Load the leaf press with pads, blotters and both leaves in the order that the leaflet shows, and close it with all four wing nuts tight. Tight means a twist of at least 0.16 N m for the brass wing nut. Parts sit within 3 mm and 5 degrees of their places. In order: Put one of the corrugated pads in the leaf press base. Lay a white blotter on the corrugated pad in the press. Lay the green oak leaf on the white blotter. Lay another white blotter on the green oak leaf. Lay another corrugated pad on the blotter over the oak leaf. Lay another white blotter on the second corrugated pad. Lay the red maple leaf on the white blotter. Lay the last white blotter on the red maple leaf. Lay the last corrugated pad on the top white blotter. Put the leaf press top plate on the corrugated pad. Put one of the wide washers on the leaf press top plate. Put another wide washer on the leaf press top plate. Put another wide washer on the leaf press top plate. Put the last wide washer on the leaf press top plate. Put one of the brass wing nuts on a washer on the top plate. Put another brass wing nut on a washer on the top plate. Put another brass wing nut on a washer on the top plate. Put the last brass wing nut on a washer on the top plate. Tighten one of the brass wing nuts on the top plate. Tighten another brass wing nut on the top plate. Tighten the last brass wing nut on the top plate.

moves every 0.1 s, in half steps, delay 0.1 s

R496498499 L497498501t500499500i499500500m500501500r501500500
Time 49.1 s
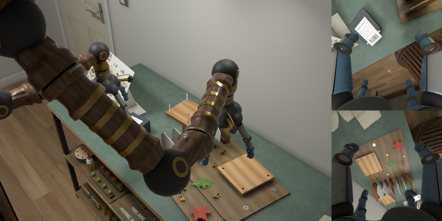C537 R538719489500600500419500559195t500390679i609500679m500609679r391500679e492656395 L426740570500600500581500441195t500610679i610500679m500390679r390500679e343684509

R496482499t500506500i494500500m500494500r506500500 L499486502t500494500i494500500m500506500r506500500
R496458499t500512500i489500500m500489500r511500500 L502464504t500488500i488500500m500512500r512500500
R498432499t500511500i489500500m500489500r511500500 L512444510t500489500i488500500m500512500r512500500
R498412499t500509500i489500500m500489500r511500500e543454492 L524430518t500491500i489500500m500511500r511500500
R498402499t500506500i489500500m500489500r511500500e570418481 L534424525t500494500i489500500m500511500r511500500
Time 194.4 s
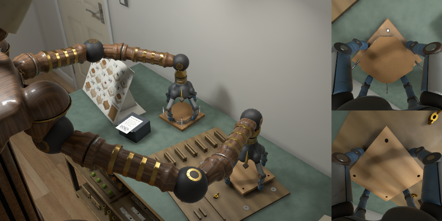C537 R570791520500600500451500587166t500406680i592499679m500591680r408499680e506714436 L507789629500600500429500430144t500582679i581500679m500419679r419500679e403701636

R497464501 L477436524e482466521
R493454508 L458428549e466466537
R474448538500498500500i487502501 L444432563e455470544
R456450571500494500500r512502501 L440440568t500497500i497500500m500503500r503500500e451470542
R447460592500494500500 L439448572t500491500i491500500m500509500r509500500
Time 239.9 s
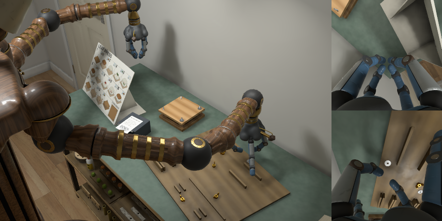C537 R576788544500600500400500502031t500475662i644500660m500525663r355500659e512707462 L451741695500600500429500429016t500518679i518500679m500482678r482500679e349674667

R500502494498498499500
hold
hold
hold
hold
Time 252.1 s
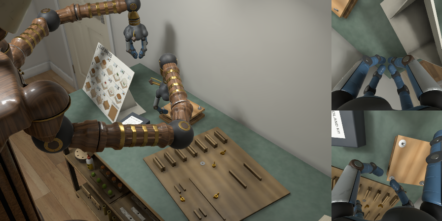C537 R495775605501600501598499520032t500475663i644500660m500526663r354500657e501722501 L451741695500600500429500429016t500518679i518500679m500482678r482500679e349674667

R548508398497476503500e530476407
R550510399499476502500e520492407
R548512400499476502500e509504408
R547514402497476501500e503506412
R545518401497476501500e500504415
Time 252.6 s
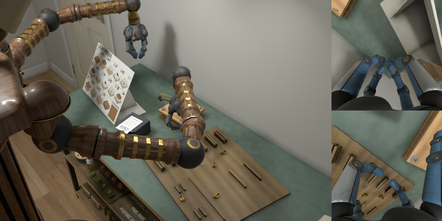C537 R508777578500600501591499542032t500475663i644500660m500526663r354500657e508720473 L450741696500600500429500429016t500518679i518500679m500482678r482500679e349674667

R546522404498476499500e496504414
R546524404498476499500e493504417
R544528405500478500500e488506424
R542532411499478502500e485506427
R533530429500482500500e487506447
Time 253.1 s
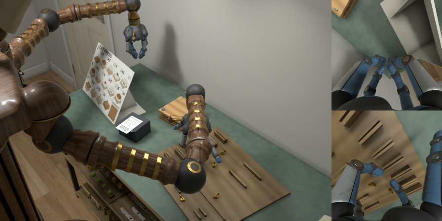C537 R521784552500600500578499562032t500475663i644500660m500526663r354500657e506721448 L451741695500600500429500429016t500518679i518500679m500482678r482500679e349674667

R522526450498488499500
R509514475498494499500
R500504494
hold
hold
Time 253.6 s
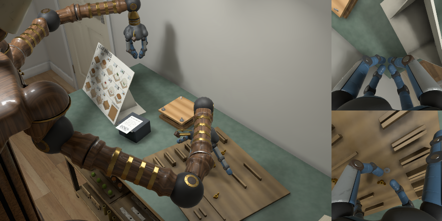C537 R527790541500600500571500570032t500475663i644500660m500526663r354500657e504722438 L451741695500600500429500429016t500518679i518500679m500482678r482500679e350674667

hold
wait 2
R500498500
R499498502
hold
hold
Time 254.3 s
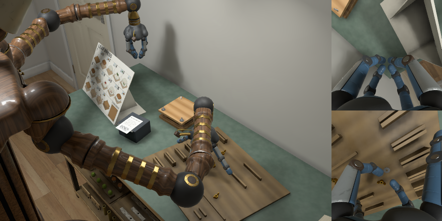C537 R527790541500600500572500570032t500475663i644500660m500526663r354500657e504722439 L451741695500600500429500429016t500518679i518500679m500482678r482500679e350674667

hold
R498518499
R498534499
R498534499
R499524497
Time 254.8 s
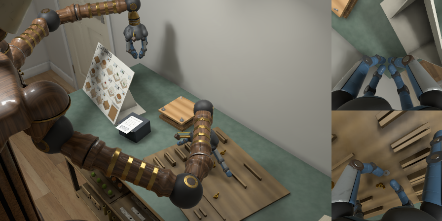C537 R527794541500600500572500570032t500475663i644500660m500526663r354500657e503724439 L451741695500600500429500429016t500518679i518500679m500482678r482500679e349674667

R497516497
R498510499
hold
R498500499
Rt500502500m500498500
R498500499t500505500m500495500
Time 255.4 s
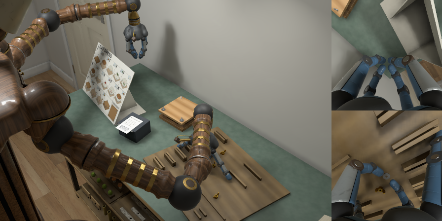C537 R527798541500600500572500570031t500475662i644500660m500526663r354500657e502727439 L451741695500600500429500429016t500518679i518500679m500482678r482500679e349674667

hold
Rt500504500m500496500
Rt500504500m500496500
Rt500504501m500496501
Rt500504501m500496501
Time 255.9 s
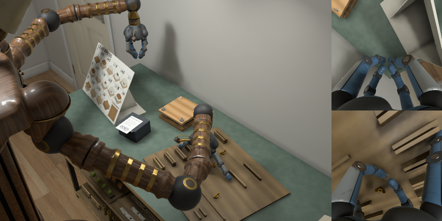C537 R527798541500600500572500570018t500482662i644500660m500519662r354500657e502727439 L451741695500600500429500429016t500518679i518500679m500482678r482500679e350674667

Rt500504501m500496501
Rt500501499i502500498m500499499
Ri500501500m500498498r502500502
Ri499500501r503500503
Ri499500501r504500503
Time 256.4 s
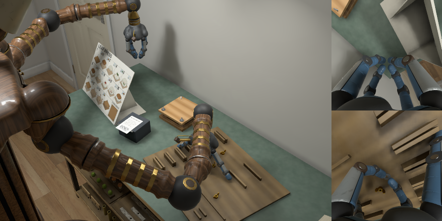C537 R527798541500600500572500570015t500483663i643500661m500518663r355500658e502727439 L451741695500600500429500429016t500518679i518500679m500482678r482500679e350674667

hold
Rr502500502
Ri499500501r504500503
hold
Rr502500502
Rr501500501
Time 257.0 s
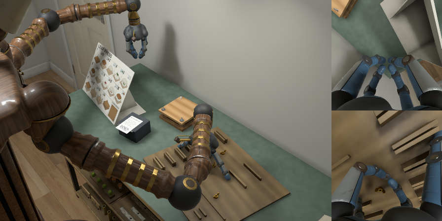C537 R527798541500600500572500570015t500483663i642500662m500518663r361500663e502727439 L451741695500600500429500429016t500518679i518500679m500482678r482500679e350674667

hold
Rr499500499
R498494499
R498488499
R498478499e507484505
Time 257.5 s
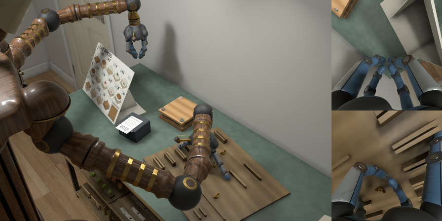C537 R527798541500600500572500570015t500483663i641500662m500518663r362500664e502727439 L451741695500600500429500429016t500518679i518500679m500482678r482500679e350674667

R499472497
R499480497
R498492499
hold
hold
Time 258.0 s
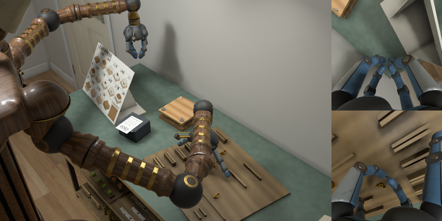C537 R527793541500600500572500570015t500483663i641500662m500518663r362500665e503724439 L451741695500600500429500429016t500518679i518500679m500482678r482500679e349674667

R498474499
R498450499
R499448497
R496464499
R498482499
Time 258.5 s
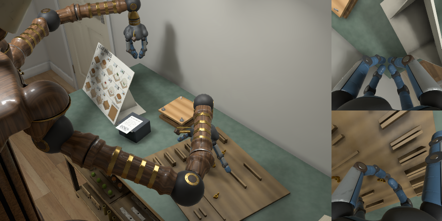C537 R527786541500600500572500570015t500483663i641500662m500518663r362500665e504721439 L451741695500600500429500429016t500518679i518500679m500482678r482500679e349674667

R500494500
hold
R498498499
B500501500
B503509500
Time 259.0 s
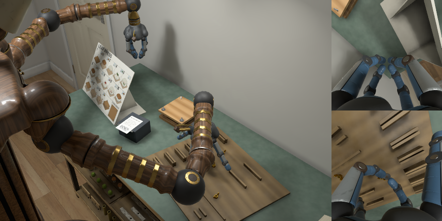C537 R527783541500600500572500570015t500483663i641500662m500518663r362500665e505720439 L451741695500600500429500429016t500518679i518500679m500482678r482500679e349674667

B506523501
B508532501
B508531501
B505519501
hold
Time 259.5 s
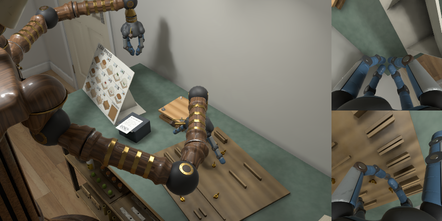C537 R521783553500600500572500570015t500483663i641500662m500518663r362500665e500720450 L445741707500600500429500429016t500518679i518500679m500482678r482500679e344674677

hold
hold
hold
hold
hold
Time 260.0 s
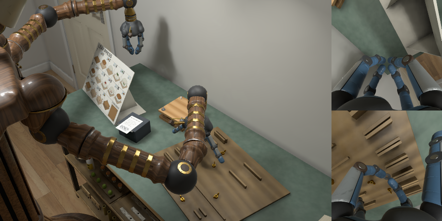C537 R521783552500600500572500570015t500483663i641500662m500518663r362500665e499720451 L445740706500600500429500429016t500518679i518500679m500482678r482500679e344674678

hold
hold
hold
R499498502 L501498492
R495496526500494500500 L512498466
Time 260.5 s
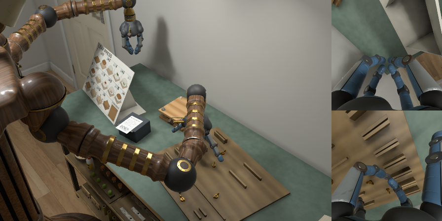C537 R521783554500600500571500570015t500483663i641500662m500518663r362500665e499720451 L444741708500600500429500429016t500518679i518500679m500482678r482500679e343674679

R489492555500486500500 L524498438
R486488582500482500500 L524498437
R485484597500478500500e520480598 L517500453e521498495
R484484605501476498500e518476606 L506500477
R484484607501476498500e511478606
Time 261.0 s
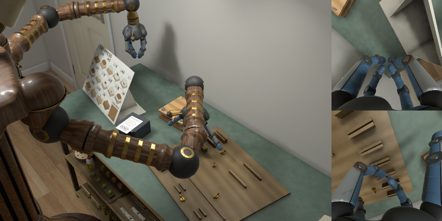C537 R518781570499600500562501579015t500483663i641500662m500518663r362500665e503717467 L450741695500600500430500429016t500518679i518500679m500482678r482500679e346674678

R482484604503476499500e505480606
R482482604503476499500e499480606 L498496499
R482484604503476499500e494480608
R484486605501476498500e487480610
R485486603501476498500e480478610
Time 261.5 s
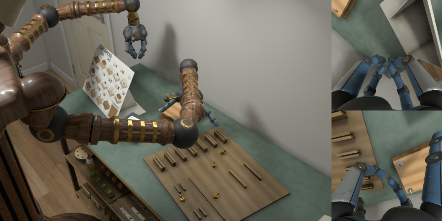C537 R514777599499600500542501591015t500483663i641500662m500518663r362500665e504711495 L450741695500600500429500429016t500518679i518500679m500482678r482500679e346674678

R483486602503476499500e475478608
R485486603503476499500e467478611
R485488603503476499500e458482613
R484492605503476499500e449478616
R485494603503476497500
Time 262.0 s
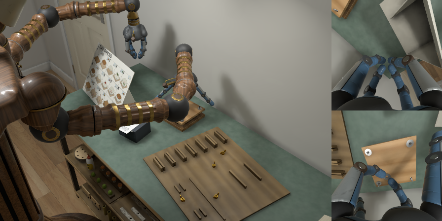C537 R510774629499600499520501598015t500483663i641500662m500518663r362500665e496704525 L450741695500600500429500429016t500518679i518500679m500482678r482500679e346674678

R486498595503478497500
R489504579503482497500
R495510545503490497500
R499516510
R503514492
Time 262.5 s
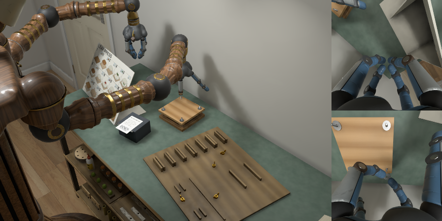C537 R506775652499600499502501600015t500483663i641500662m500518663r362500665e480700550 L450741695500600500429500429016t500518679i518500679m500482678r482500679e346674678

R503508492
hold
hold
hold
hold
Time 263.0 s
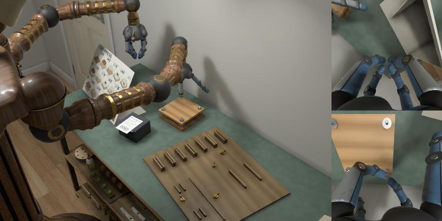C537 R507778652500600500502500600015t500483663i641500662m500518663r362500665e481701549 L450741695500600500429500429016t500518679i518500679m500482678r482500679e346674678

hold
hold
hold
hold
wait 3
R498498493 L499498497
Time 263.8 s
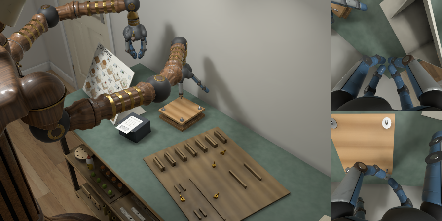C537 R507778652500600500502500600015t500483663i641500662m500518663r362500665e481701549 L450741695500600500429500429016t500518679i518500679m500482678r482500679e346674678

hold
hold
hold
R499504497
R499510497
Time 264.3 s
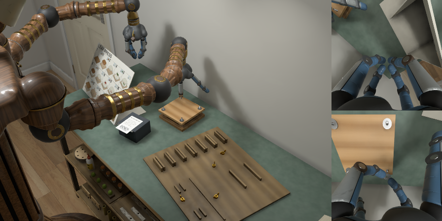C537 R507778651500600500502500600015t500483663i641500662m500518663r362500665e481702549 L450741695500600500429500429016t500518679i518500679m500482678r482500679e346674678

R499512496
R499512496
R499510496
R498508495
R498506495
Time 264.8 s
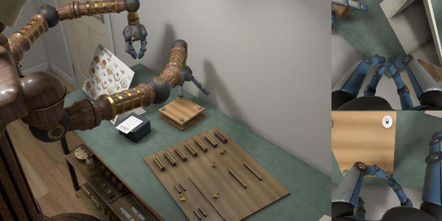C537 R507781651500600500502500600015t500483663i641500662m500518663r362500665e480703549 L450741695500600500429500429016t500518679i518500679m500482678r482500679e346674678

R499504497
R499504497
R499504497
R499504496
hold
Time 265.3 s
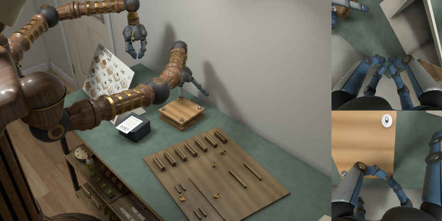C537 R507783652500600500502500600014t500484662i641500662m500517662r362500665e480704550 L450741695500600500429500429016t500518679i518500679m500482678r482500679e346674678

hold
hold
R499502496
R499508496
R499510496
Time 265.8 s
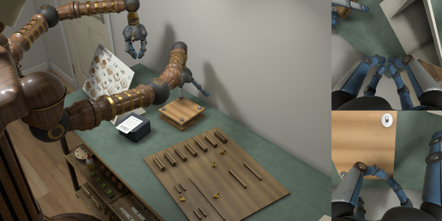C537 R507784651500600500502500600014t500484662i641500662m500517663r362500665e480705550 L450741695500600500429500429016t500518679i518500679m500482678r482500679e346674678

R499508496
R498504495m500499500r499500499
Rt500499500m500501500r499500500
Rt500498500m500502500
R499498496t500497500m500502500r499500499
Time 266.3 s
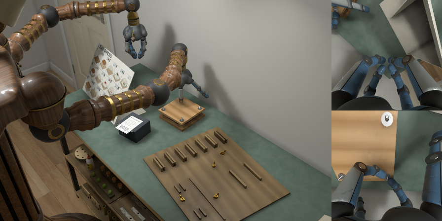C537 R507786651500600500502500600015t500483662i641500662m500518663r363500665e479706550 L450741695500600500429500429016t500518679i518500679m500482678r482500679e346674678

Rt500497500m500503500r500500501
Rt500493500i502500498m500507500r496500497
Ri503500497r495500496
Ri504500496
Rr495500495
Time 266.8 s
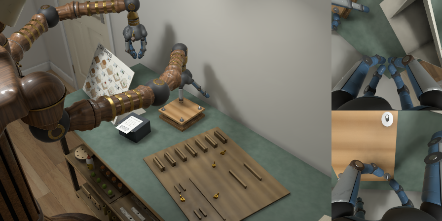C537 R507786651500600500502500600029t500476662i641500662m500525663r359500662e479706550 L450741695500600500429500429016t500518679i518500679m500482678r482500679e346674678

Rr496500496
Ri503500497
Rt500499501
Ri503500497
Ri506500494
Ri507500494
hold
Ri503500497
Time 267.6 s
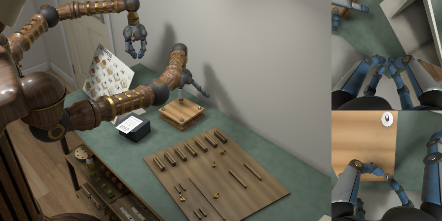C537 R507786651500600500502500600032t500474663i640500663m500526663r359500662e479706550 L450741695500600500429500429016t500518679i518500679m500482678r482500679e346674678

Ri503500497
R499494496i503500497
R499476496e495484513
R500454494e502474505
R502444477i505500496e519476490
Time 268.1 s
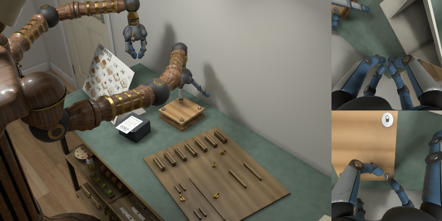C537 R507784651500600500502500600032t500474663i643500660m500526663r359500662e480705549 L450741695500600500429500429016t500518679i518500679m500482678r482500679e346674678

R505448457499498502500
R510460442i502500498
R510470436
R509482444
R506488460
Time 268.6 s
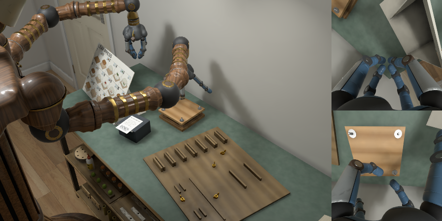C537 R509772640500600501502499600032t500474663i646500657m500526663r359500662e490701536 L450741695500600500429500429016t500518679i518500679m500482678r482500679e346674678

R501494479
R499496491
hold
hold
Rr497500497
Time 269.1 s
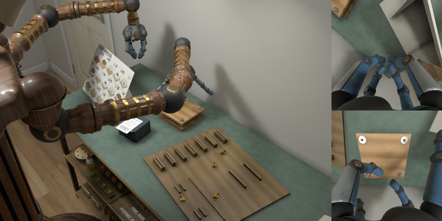C537 R510771635500600500501500600032t500474663i646500657m500526663r359500662e493702531 L450741695500600500429500429016t500518679i518500679m500482678r482500679e346674678

Rt500490507i495500504m500510507r502500501
Rt500467517i484500512m500536518r512500508
Rt500441518i472500518m500561518r520500512
Rt500433509i470500517m500565509r523500511
Rt500454500i478500511m500551499
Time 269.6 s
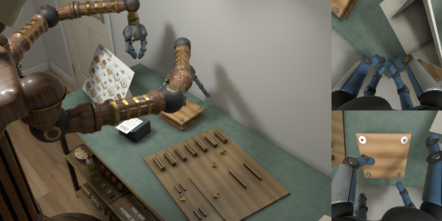C537 R510771635500600500501500600122t500429683i626500672m500570683r379500676e493701531 L450741695500600500429500429016t500518679i518500679m500482678r482500679e346674678

Rt500473495r508500501
Rm500512497r502500499
hold
Rt500499500
R499498496t500506500i497500500m500498500r503500500
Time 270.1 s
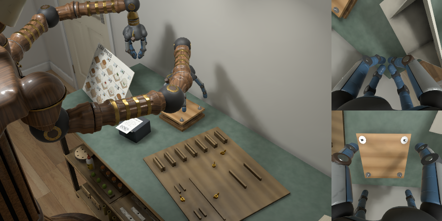C537 R510771635500600500501500600195t500390678i610500679m500609679r391500679e493701531 L450741695500600500429500429016t500518679i518500679m500482678r482500679e346674678

R502500484t500512500i491500500m500492500r508500500
R503502467500502500500t500512500i489500500m500488500r512500500
R505502451501504503500t500509500i489500500m500489500r512500500e518506460
R505502443t500506500i490500500m500489500r512500500
R507502439501502503500t500505500i490500500m500489500r512500500
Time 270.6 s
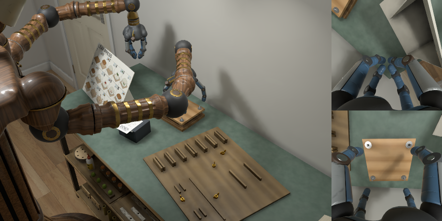C537 R510771628499600501503499600172t500405679i597500679m500596679r405500679e496702525 L450741695500600500429500429016t500518679i518500679m500482678r482500679e346674678

R507506439499504502500t500505500i490500500m500489500r512500500
R507504439499504504500t500506500i490500500m500489500r512500500
R506504441t500507500i489500500m500489500r512500500
R507504439501502503500t500508500i489500500m500489500r512500500e513512452
R507504439501504503500t500508500i489500500m500489500r512500500e512508449
